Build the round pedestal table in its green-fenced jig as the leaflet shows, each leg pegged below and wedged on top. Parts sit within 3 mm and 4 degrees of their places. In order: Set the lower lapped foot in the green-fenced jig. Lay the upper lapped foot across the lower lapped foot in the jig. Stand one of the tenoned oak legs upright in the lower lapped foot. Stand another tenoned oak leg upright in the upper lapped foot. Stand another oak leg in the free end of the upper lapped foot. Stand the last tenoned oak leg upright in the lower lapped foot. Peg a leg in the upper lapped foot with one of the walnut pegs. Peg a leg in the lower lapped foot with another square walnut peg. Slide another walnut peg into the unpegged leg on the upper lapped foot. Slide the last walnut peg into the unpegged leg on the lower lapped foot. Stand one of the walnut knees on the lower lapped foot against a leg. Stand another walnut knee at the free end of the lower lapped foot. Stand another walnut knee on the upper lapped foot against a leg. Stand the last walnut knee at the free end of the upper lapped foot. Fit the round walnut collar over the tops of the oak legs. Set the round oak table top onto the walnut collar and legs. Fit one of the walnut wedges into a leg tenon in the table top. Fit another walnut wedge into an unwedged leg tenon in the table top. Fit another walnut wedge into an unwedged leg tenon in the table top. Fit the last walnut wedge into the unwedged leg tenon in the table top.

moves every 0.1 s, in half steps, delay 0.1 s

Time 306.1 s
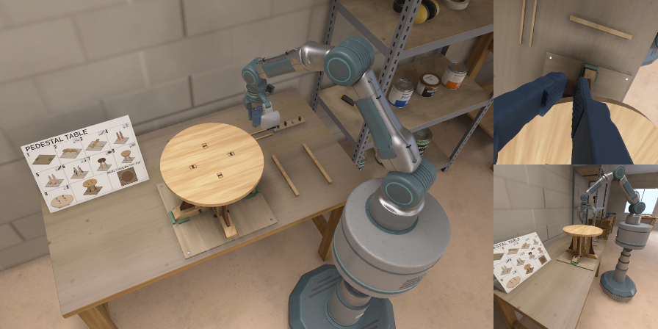C552 R518797526503600501541500409014e578680476

R435490395496500501500
R435506395496498501500
R438516400493498502500
R449518417
R462514438
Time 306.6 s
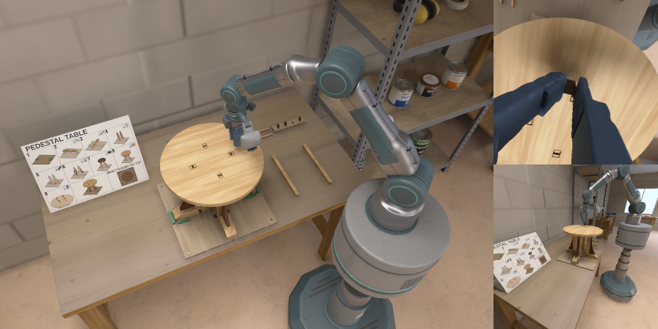C552 R500797500503600498541497409014e570680464

R481506468497500503500
hold
R504498501
hold
hold
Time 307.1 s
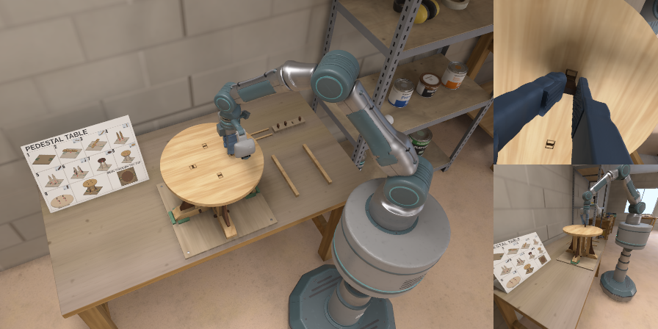C552 R497799494502600496541496409014e567681462

hold
hold
R506496500
hold
hold
hold
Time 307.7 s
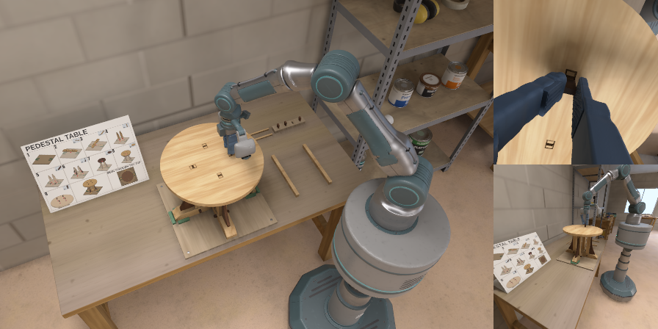C552 R497799494502600497541496409014e567681461

R504500501
R504502504499500499500
hold
hold
R503502497
R503508497
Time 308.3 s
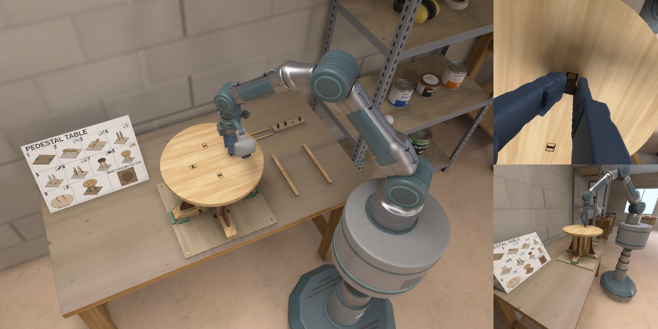C552 R497800495503600496541495409014e567682462

hold
R503502500
hold
hold
R503502500
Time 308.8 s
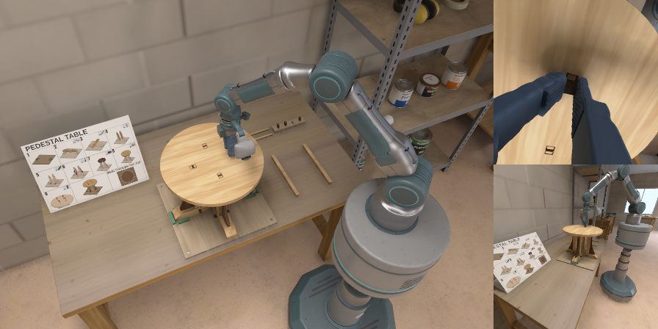C552 R497801495503600496541495409014e566683462

R503508500500502503500
R503512500
R504512499
hold
hold
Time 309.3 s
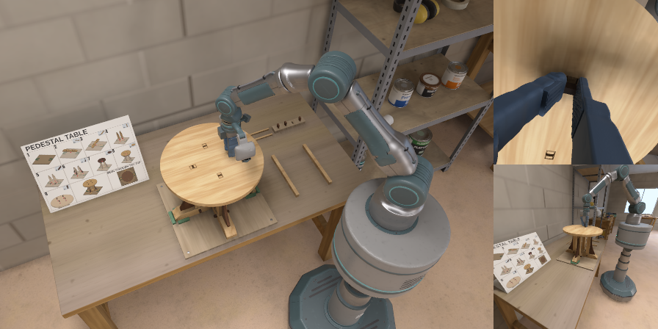C552 R497804495502600496541495409014e566683463

hold
R504498499500500500510
hold
hold
hold
R501492499
